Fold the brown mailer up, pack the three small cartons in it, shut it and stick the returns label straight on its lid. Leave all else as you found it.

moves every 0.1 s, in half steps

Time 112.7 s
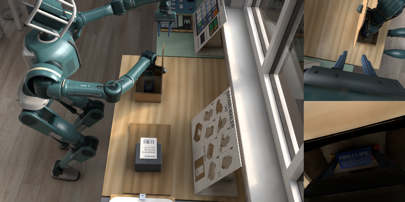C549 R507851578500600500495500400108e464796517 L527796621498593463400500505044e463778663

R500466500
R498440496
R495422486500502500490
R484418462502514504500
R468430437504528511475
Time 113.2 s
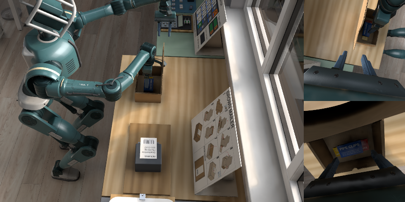C549 R505833572498600501488501401093e465788512 L527796622498593463400500505044e463778663

R456454416505540514500
R448480404505548516477
R443492400507552518500
R444494399508554519477
R450490398508558519500
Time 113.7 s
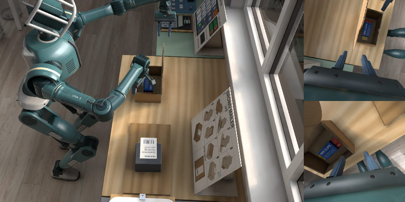C549 R492828549488599510449503414057e457790483 L527796621498593463400500505044e463778663

R463484404510562520488
R509470426515566519500
R558456454518568516500
R590450478519566512500
R602448493518562509500
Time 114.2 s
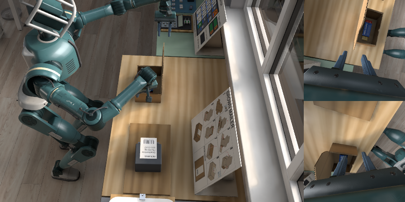C549 R501817533488593536407502464045e449789471 L527796621498593463400500505044e463778663

R606446496520560507500
R604448497518556506500
R581460497514544505500
R555474497510530503500
R528488499504516501500
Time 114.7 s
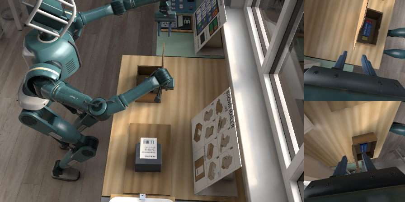C549 R521806531500587550400498502045e455784480 L527796621498593463400500505044e463778663

hold
hold
hold
R501516508500502500495 L499516479499500502496e500504500
R503532520500502500487 L498532460500500503488
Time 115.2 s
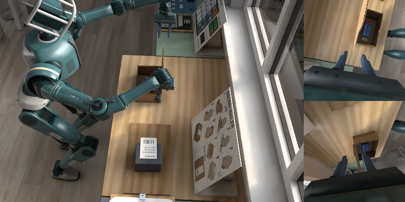C549 R522808533501587550400498506040e455784480 L526798618498593463400499505037e463778663

R502548527 L498548460
R501554531500500500489 L499558469500500500492
R501552531 L497556478
R499544527500500500492 L499548482500500500492
R499532517 L500532487
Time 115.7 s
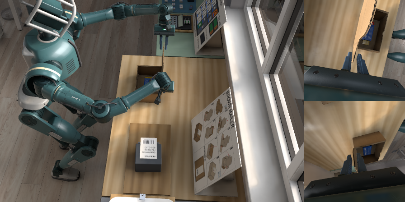C549 R523821540501587550400498506016e456790482 L526812611497593463400499504016e464786663

R501518508501500498484 L499518492500500500484
L500506497
R500500500
hold
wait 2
R499498502500502500500 L499500502500498500500
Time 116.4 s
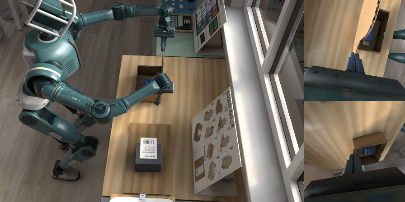C549 R523823541502587550400499506002e456792482 L526813611497593463400499505002e464788663

R493498502500514500500 L494500501500486500500
R486498502500532500500 L488500499500468500500
R478498506500556500500 L479500494500442500500
R470498512499576502500 L473500492500422500500e471510551
R468498518499584502500 L473500486502416501500e479498537
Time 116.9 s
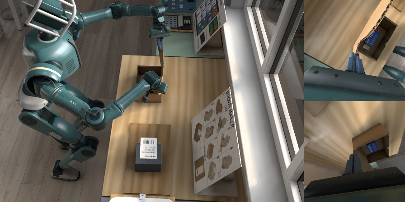C549 R519823542521587545410499544002e450792472 L522813610512593465406499465002e459790672

R470500522499586502500e489486484 L476500482502416501500
R474502528500586500500e507488508 L477500477501414498500e495496506
R477500533501586498500e522488530 L477502474499414494500
R478506536502584494500e532496547 L476506472497416490500
R480506535504580485500 L476506472495420481500
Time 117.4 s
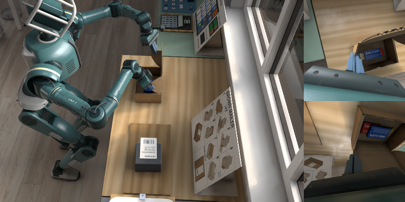C549 R512823548549586518464501593002e452790475 L516814606534592483454500411002e458789673

R480512533506568476500 L472512474492430471500
R480522525507548465500 L467522480491452460500
R479526517507528455500 L467528487492472451500
R479530511503512450500 L465534493494488445500
R481530508499502452500e502516507 L468536496497500448500
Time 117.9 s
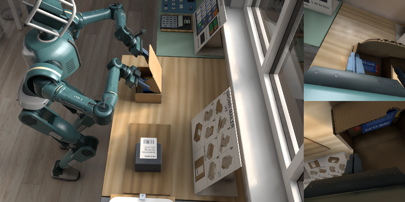C549 R507828554577563492512498599002e456797484 L508818601567574500502498400002e457795674

R484524508498494463500e509472512 L476530499501506460500
R487520510494490475500e521410531 L483526499502508471500
R491518505493490480500e525370560 L488522499504510475500
R496512502496492489500e514402551 L492516497504508485500
hold
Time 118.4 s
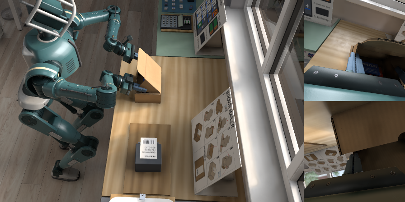C549 R504834554594534493508498600002e460778493 L502824602588548497498498400002e452802679

hold
hold
R499502504499496502500 L499506494503502500516
L494504495503500500518
L472492496
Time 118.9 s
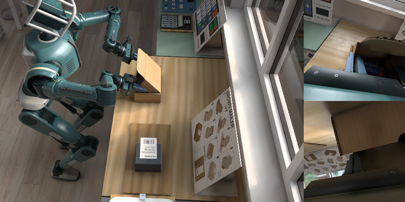C549 R504834554594534494507498600002e460777493 L502825602588548497498498400007e453802678

L461478505500504503500e497482508
L478478536502512517500
L501482564508522532506
L510472556523532543500
L507458530537538546507
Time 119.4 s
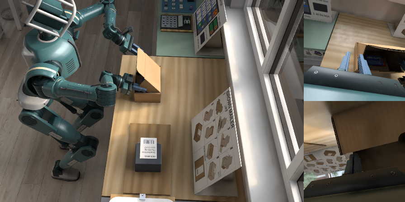C549 R504834554594535495506498600002e460777493 L497819611575565490482505402026e443792690

L506450512543544549500
L504450505543548549505
L506454495539554545500
L509458485534560541504
L512460471528566536500
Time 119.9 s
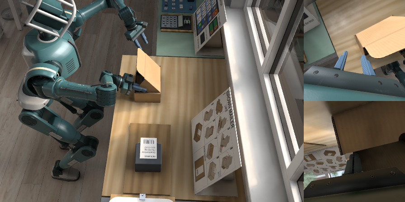C549 R504834554594535495506498600002e460777493 L499806612537593493434521428042e452778682

L515464461522570534504
L516468457517570533500e542462426
L516470449514570534504e532438419
L514476435513568533500e528432405
L513488424510560526500e525442396
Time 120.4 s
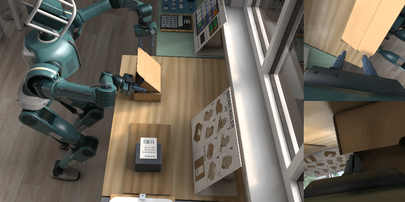C549 R504833554594535496506495600003e460777491 L502798601505600496402504481049e462765660

L508512421505536514500e520472415
L505538428499512504506
L495556464501500506500
L489562489500498510506
L490556500499498514500
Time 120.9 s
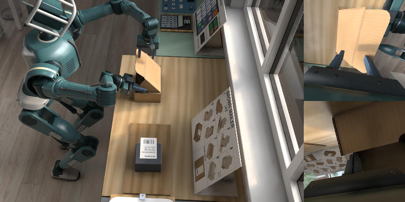C549 R504834554593535495506498600002e460777493 L502804586491600501400491504060e466766647

L494550501499498517497
L499548502501498518500
L503546502501500516492
L506536502501500496500e498506509
L506524502501498473492e492494534
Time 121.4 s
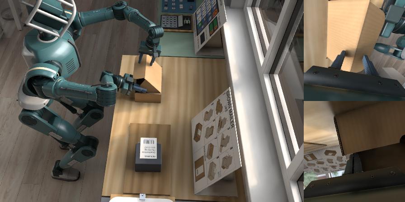C549 R504834554594535494507500600002e460777494 L501816586478597501403478504053e468771645

L506514502499500462500e490492543
L507514500498500463492e488494541
L509514502498500466500e490494533
L507512500500500470495e490494525
L509512502500500474500
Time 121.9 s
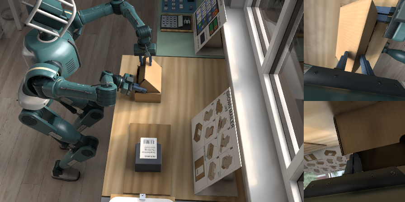C549 R504834554593535494507499600002e460777493 L503818586509600500401509504035e465769654

L506510502499500479500
L506508502500500487500
hold
hold
R500498500500498500512 L504506501501500498497
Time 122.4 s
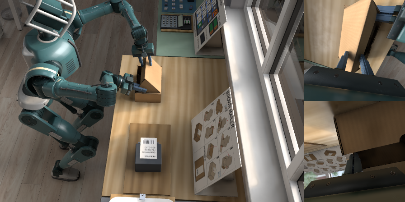C549 R504834554593535494507499600002e460777493 L503818586518598499402518504035e464769656

R497498498
R484494498 L504506501
R471490498 L503506502500500500497
R452482501e501492506 L502508501500500497500
R441478495500498503516e498472503 L499510502499500492500
